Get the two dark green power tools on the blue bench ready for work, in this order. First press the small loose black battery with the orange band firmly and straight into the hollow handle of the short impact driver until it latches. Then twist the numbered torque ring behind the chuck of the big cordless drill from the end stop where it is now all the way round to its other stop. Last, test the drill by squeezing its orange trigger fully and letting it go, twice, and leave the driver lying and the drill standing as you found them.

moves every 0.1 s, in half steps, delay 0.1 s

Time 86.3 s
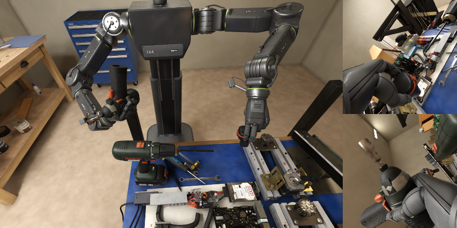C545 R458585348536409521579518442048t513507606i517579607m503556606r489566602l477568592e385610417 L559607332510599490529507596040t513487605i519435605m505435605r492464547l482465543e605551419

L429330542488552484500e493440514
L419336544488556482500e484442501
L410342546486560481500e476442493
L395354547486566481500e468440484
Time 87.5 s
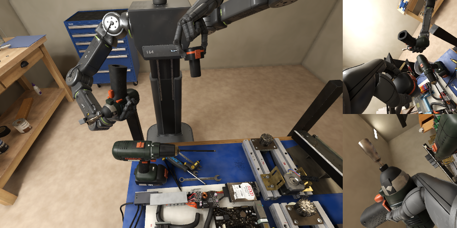C545 R457585348536409521579518442048t513507606i517579607m503556606r489566602l477568592e385610417 L510548350512588454597499522040t513487605i519435605m505435605r492464547l482465543e589525412

L363470547484568481500e409474446
L365474547486564483500e403478447
L365480547486560483500e398480452
L367488549486554484500e395482457
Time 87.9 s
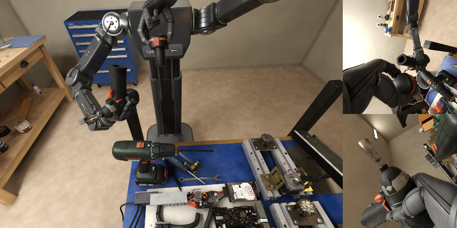C545 R457585348536409521579518442048t513507606i517579607m503556606r489566602l477568592e385610417 L488543356503583444598487486040t512487605i519435605m505435605r492464547l482465543e576520404

L373496549489546488500e396486463
L393502543492534491500e413490474
Rt503530497 L420506535495524495500
L454504524
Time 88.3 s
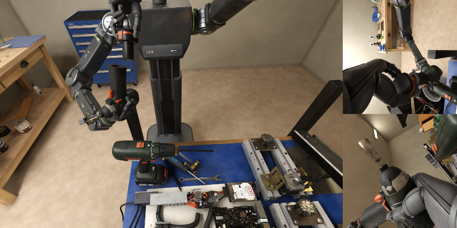C545 R457585348536409521579518442048t513507606i517579607m503556606r489566602l477568592e385610417 L467542363494580440590478462040t512487604i519435605m505435605r492464547l482465543e559517398

hold
hold
hold
hold
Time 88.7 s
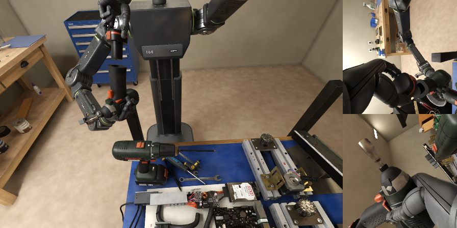C545 R457585348536409521579518442048t512507606i517579607m503556606r489566602l477568592e385610417 L461543365491579439587476457040t512487604i519435605m505435605r492464547l482465543e554517397

L501498504
L501502504496500501500
L503510503492502502500
L504518501490502502500t505459484
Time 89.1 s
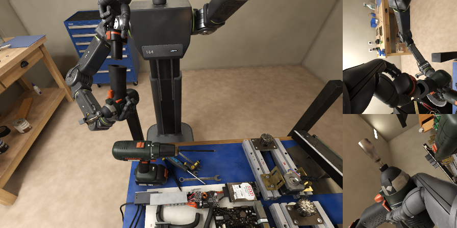C545 R457585348536409521579518442048t512507606i517579607m503556606r489566602l477568592e385610417 L461543365491579439587477457040t512487604i519435605m505435605r492464547l482465543e554517396

L504522499
L501522496
L499520496
L498516500
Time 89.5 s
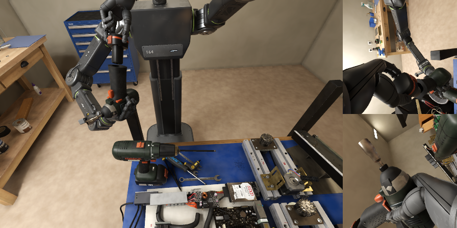C545 R457585348536409521579518442048t512507606i517579607m503556606r489566602l477568592e385610417 L461546364490576436587476457040t513487605i519435605m505435605r492464547l482465543e556518396

L498510509
L499508515
L502506518
L503504516506500501500
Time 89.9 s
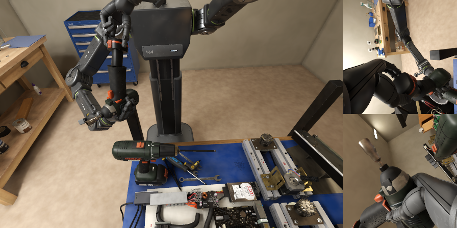C545 R457585348536409520579518442048t513507606i517579607m503556606r489566602l477568592e385610417 L460549364490576436587475457040t513487605i519435605m505435605r492464547l482465543e555519395

L504498507515502503500
R503494503 L503494497524504505500
L506492489530506506500e493530479
L506492482534506505500e489532478
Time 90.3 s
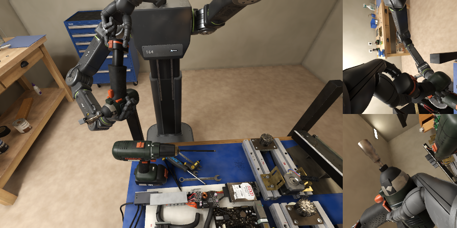C545 R457585348535409521579518442048t512506606i517579607m503555606r489566602l477568592e385610417 L460549366489580441587479455040t513488605i519435605m505435605r492464547l482465543e555520394

L506492480534506505500
L506494482530506506500
L507498484522506508500
L505504487512504508500
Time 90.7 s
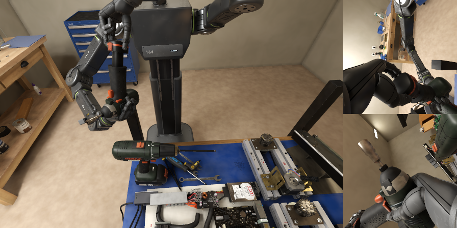C545 R457585348535409521580517442048t512506606i517579607m503555606r489566602l477568592e385610417 L460549363485589456586490450040t513487605i519435605m505435605r492464547l482465543e554525391

L503510487
L500508492
L501504496500500502500
hold
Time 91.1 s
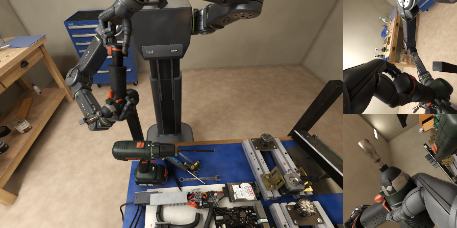C545 R457585348536409521579518442048t512506606i517579607m503555606r489566602l477568592e385610417 L461550360481590462585495448040t513487605i519435605m505435605r492464547l482465543e553529389

hold
L503498503
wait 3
L505498505
hold
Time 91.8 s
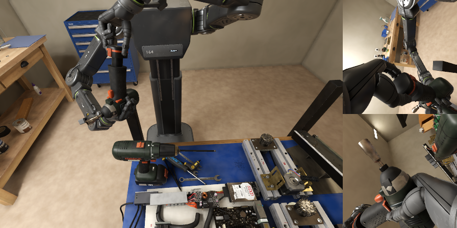C545 R457585348536409521579518442048t512506606i517579607m503555606r489566602l477568592e384610417 L460551359481590462585496448040t513487605i519435605m505435605r492464547l482465543e553529389

Lt503459484i499521495m500521493
hold
hold
L500508500
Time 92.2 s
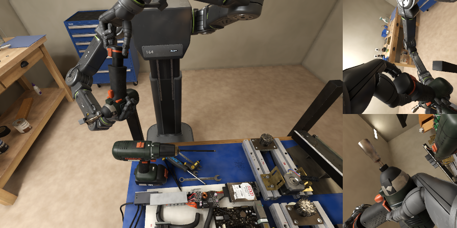C545 R457585348536409521579518442048t512506606i517579607m503555606r489566602l477568592e384610417 L461551360481590462585496448040t512487605i521435605m506435606r492464547l482465543e553529389

L499520496
L496530493
L496534491
L496534489
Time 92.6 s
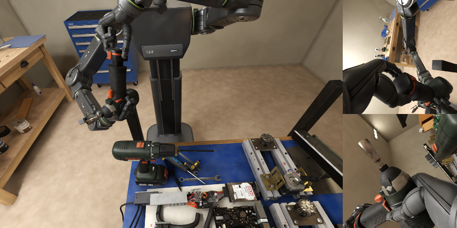C545 R457585348536409521579518442048t512506606i517579607m503555606r489566602l477568592e384610417 L460553359481590462585496448040t512487604i521435605m507435606r492464547l482465543e553531388

L496530491e494514493
L496530493e494512493
L496530493
Rt502534496i500485501m501491495l500501500 L498530492t507459484m498522492
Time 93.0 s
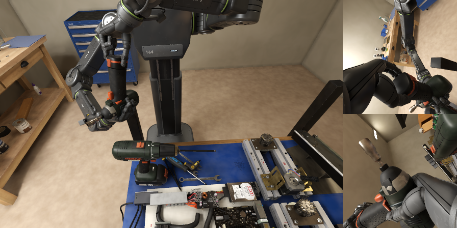C545 R457586347536409520579518442048t513507606i517579607m503556606r489566602l477568592e385610417 L459558357481590462585496448040t511487604i521435605m507435606r492464547l482465543e553533387

L498530492
L498528492t506459484
hold
L502514500
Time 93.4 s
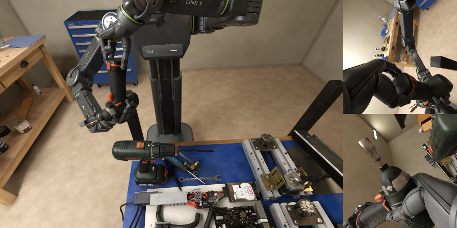C545 R457588347535409520579518442048t512507606i517579607m504556605r489566602l477570592e385610417 L458560356480590462585496447040t510488604i521436605m506436605r492464547l482465543e552534386

L505502505
L508490509
R508474509497500503500 L509482512
L509480512
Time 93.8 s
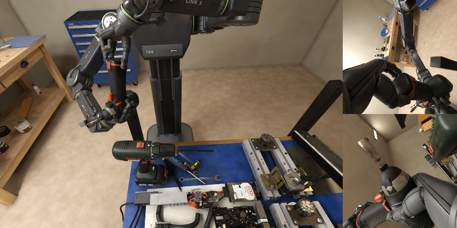C545 R457587347535408520580518442048t512507606i517579607m504556605r489566602l477570592e385610417 L459559356480590462585496447040t510488604i521437605m506436605r492464547l482465543e553533387

L509478512
hold
hold
hold
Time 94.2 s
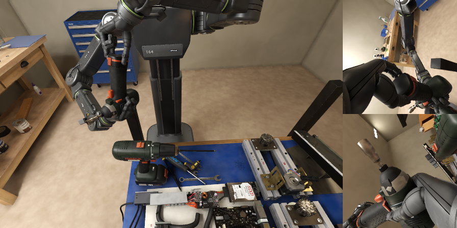C545 R457585348536409521580518442048t512507606i517578607m504556605r489566602l477570592e385610416 L460556358481590462585496447040t510488604i521436605m506435605r492464547l482465543e553532387

hold
L503498503
hold
hold
L503496505
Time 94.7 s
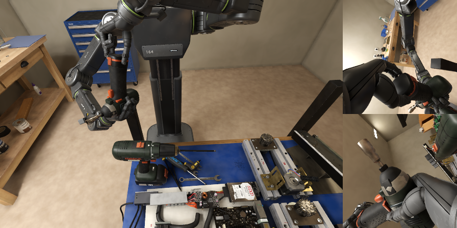C545 R457585348536409521580518442048t512507606i517578607m504556605r489566602l477570592e385610416 L460556357481590462585496447040t511488604i521436605m506435605r492464547l482465543e553532387

hold
L503496505
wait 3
L503498503t504468491i498516496m499516495
Lt501488499i499505499m499506499
Lt500501500i500499500m500499500
Lt500501500
Lt500501500i500498500m500498500
Lt500501500i500498500m500498500
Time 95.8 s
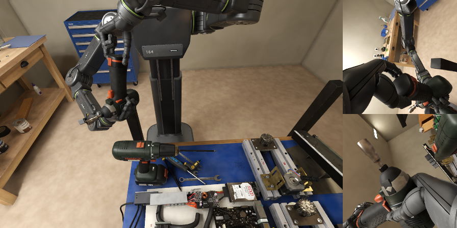C545 R457585348536409521579518442048t512507606i517578607m504556605r489566602l477570592e385610416 L460556357481590462585496448044t510491604i521435605m507434605r492464547l482465543e553532387

Lt501505499i500494500m500495500r500501501l500500501
Lt501508500i499490500m499490500l501502502
Lt502510500i499487500m499487500r500501505l501502504
Li499492500m499491500r500501504l500501503
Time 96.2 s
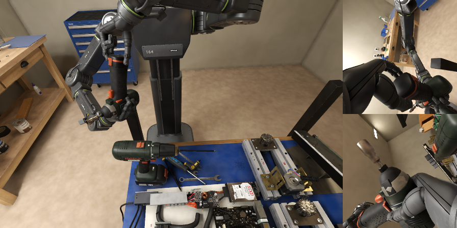C545 R457585348536409521579518442048t511507606i518578607m504556605r489566602l477570592e385610417 L460556357481590462585496448059t511497604i521426605m506426606r492465548l482466544e553532387

Lt501503500m500497500
Rt505534496i499488501m500491496 Lr500500502l500500501
Ll500500501
Lt500499500r500500502l500500501
Ll500500501
Lr500500503l501500502
L503496505l501500502
L506482511
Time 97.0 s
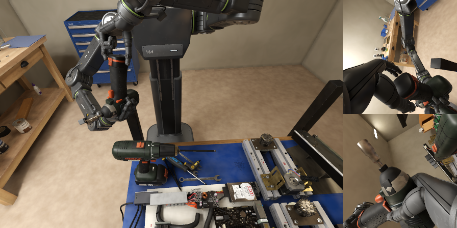C545 R457585348536409521579518442048t512507606i517578607m504556605r489566602l477570592e385610416 L460556357481590462585496448068t513501604i520421605m506420606r492466554l482467548e553532387

L510464516
L518450519509496504500
R503492505 L526448515520492508500
L533462503538484514500
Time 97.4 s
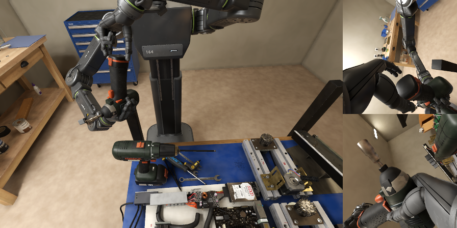C545 R457585348536409521579518442048t512507606i517578607m504556605r489566602l477570592e385610416 L460552359481591462585496448068t513501604i520421605m506420606r492466556l482467550e554531388

L539482490552480522500e527534492
L542498477563474526500e535550491
L545508470567472529500e536560488
L542514469570470530500e536566488
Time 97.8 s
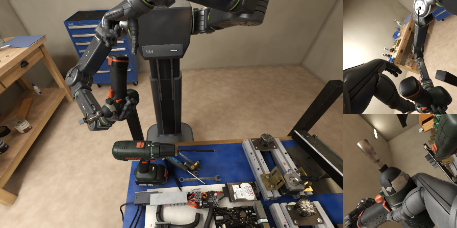C545 R457585348536409521579518442048t512507606i517578607m504556605r489566602l477570592e385610417 L465548359474595483589517458068t513501604i520421605m506420606r492466556l482467550e558534387

L537518472570470530500e534576489
L531522473570470530500e528590488
L527528474570470530500e522604487
L521534475572470530500e519614492
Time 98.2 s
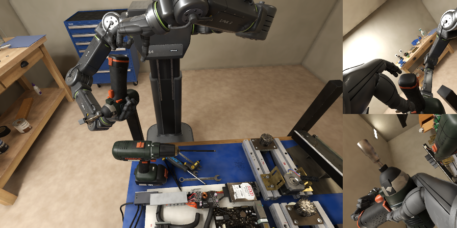C545 R457585348536409521579518442048t512507606i517578607m504556605r489566602l477570592e385610417 L471551354459590513589543485068t513501604i520421605m506420606r492466556l482467550e564546386

L517538476572470530500e514616497
L512542477570470530500e511620504
Rt505534496l499499500 L506546480570470530500e510614510
L501548484570470530500e508614517
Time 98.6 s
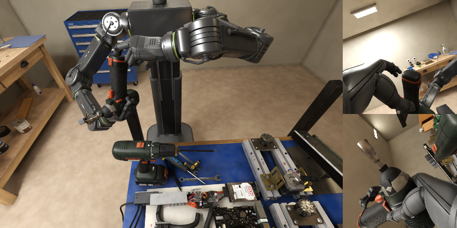C545 R457585348536409521579518442048t512507606i517578607m504556605r489566602l477570592e384610417 L473556350441572538581556519068t513501604i520421605m506420606r492466556l482467550e567563385

L499552486570470530500e507606521
L494552489567472529500e506600527
L490550492563474528500e500594529
L478548501558476524500e494584528
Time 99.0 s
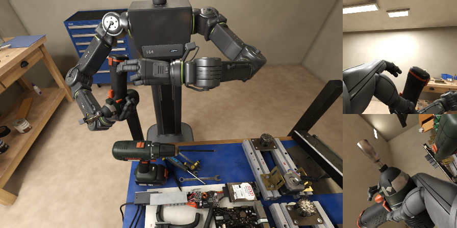C545 R457585348536409521579518442048t512507606i517578607m504556605r489566602l476570592e384610417 L472563347425544549566554552068t513501604i520421605m506420606r492466556l482467550e569581389

L464544512550478522500e491570524
L448534523534486515500
L442524533518492508500
L446514534
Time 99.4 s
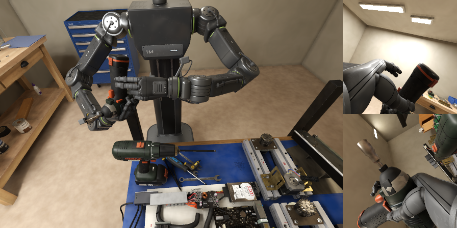C545 R457585348536409521579518442048t512507606i517578607m504556605r489566602l476570592e385610417 L467570348415520548552543574068t513501604i520421605m506420606r492466556l482467550e568592393

L457508530
L474502520
L488500513
hold
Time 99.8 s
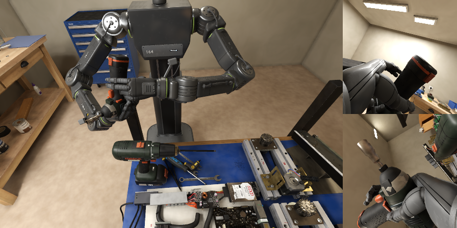C545 R457585348536409521579518442048t512507606i517578607m504556605r489566602l476570592e385610417 L459572352414517548550541576068t513501604i520421605m506420606r492466556l482467550e565594392

hold
hold
Lt500497500i500502500m500502500
Lt500494500i500505500m500504500
Lm500504500
